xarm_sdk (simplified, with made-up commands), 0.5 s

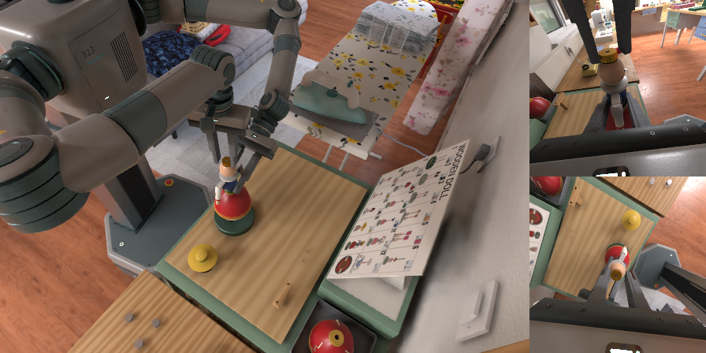R 513 -100 1068, 0 0 -100, -99 -16 0, 34. L 516 -99 955, -15 -86 -49, -99 17 0, 38. Base. Camera 802 -530 1664, -24 56 -80, 92 40 1
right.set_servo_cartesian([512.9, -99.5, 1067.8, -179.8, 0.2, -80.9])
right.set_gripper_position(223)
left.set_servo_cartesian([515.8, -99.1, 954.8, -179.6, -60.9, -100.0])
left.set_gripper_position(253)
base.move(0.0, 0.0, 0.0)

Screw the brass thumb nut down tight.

right.set_servo_cartesian([513.2, -99.8, 1067.9, -180.1, -0.1, -5.3])
left.set_servo_cartesian([514.8, -98.7, 949.8, -180.1, -60.2, -99.7])
left.set_gripper_position(192)
base.move(0.0, 0.1, 0.0)
